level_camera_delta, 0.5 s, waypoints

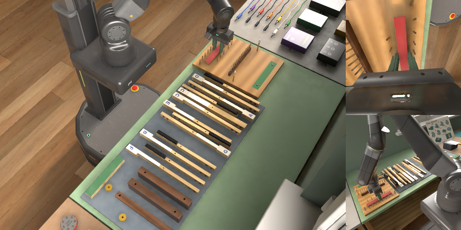R 193 1222 1184, 0 100 0, -82 0 58, 23. Base. Camera 1258, -1 83 56, 100 1 0

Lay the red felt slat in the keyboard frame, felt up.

R500503501500500501515 B500500500
